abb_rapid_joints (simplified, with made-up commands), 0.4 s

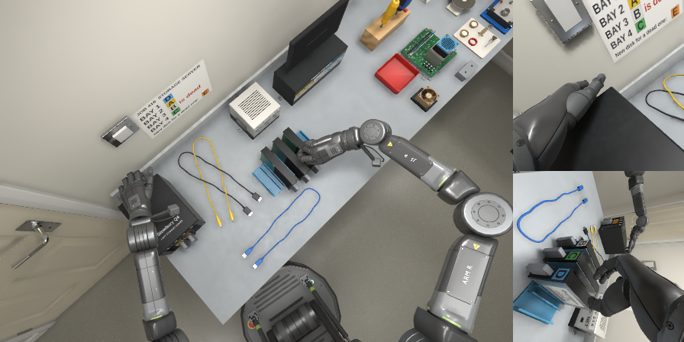R joints 106 60 -124 73 -23 50 49, 567 -350 154, 59 11 -80, -17 99 1, 33, tips 15 23 124, 23 71 125, 6 71 125, -10 40 66, -22 39 59. L joints 61 14 -39 52 27 -46 26, 745 150 108, 30 -14 -94, -95 1 -30, 0, tips 65 -96 80, 23 -80 105, 5 -84 111, -13 -78 106, -32 -69 91. Torso joints 340. Base. Camera 420 -53 1069, 19 -12 -97, -54 -84 0
T_ROB_R: MoveAbsJ [106.1,59.7,-124.4,73.5,-23.1,49.7,49.3], v10, fine, tool0;
T_ROB_R: g_MoveTo 33.5;
T_ROB_R: Set_thumb [15.1,22.8,124.2];
T_ROB_R: Set_index [23.5,71.3,125.3];
T_ROB_R: Set_middle [5.9,71.3,125.3];
T_ROB_R: Set_ring [-9.6,40.1,65.7];
T_ROB_R: Set_little [-21.6,38.8,59.2];
T_ROB_L: MoveAbsJ [60.6,13.8,-39.5,52.4,27.1,-45.9,25.7], v10, fine, tool0;
T_ROB_L: g_MoveTo 0.0;
T_ROB_L: Set_thumb [64.9,-95.6,79.8];
T_ROB_L: Set_index [23.2,-80.3,105.1];
T_ROB_L: Set_middle [4.6,-84.2,111.2];
T_ROB_L: Set_ring [-13.2,-78.4,105.6];
T_ROB_L: Set_little [-31.9,-68.7,91.1];
Set_torso [339.8];
Set_base [0.0,0.0,0.0];

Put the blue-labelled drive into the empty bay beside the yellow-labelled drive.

T_ROB_R: MoveAbsJ [104.3,59.3,-122.5,70.9,-23.4,51.1,48.6], v30, fine, tool0;
T_ROB_R: Set_thumb [15.2,22.6,124.3];
T_ROB_R: Set_index [23.6,70.8,125.6];
T_ROB_R: Set_middle [6.1,71.7,125.3];
T_ROB_R: Set_ring [-9.7,40.1,65.3];
T_ROB_R: Set_little [-21.0,38.8,59.3];
T_ROB_L: MoveAbsJ [60.6,13.8,-39.4,52.5,27.1,-46.1,25.8], v10, fine, tool0;
T_ROB_L: Set_thumb [65.0,-95.6,79.4];
T_ROB_L: Set_index [23.2,-80.3,105.0];
T_ROB_L: Set_middle [4.5,-83.6,111.1];
T_ROB_L: Set_ring [-12.9,-77.9,105.9];
T_ROB_L: Set_little [-32.0,-68.4,91.1];
Set_torso [339.0];
Set_base [0.1,0.0,0.0];
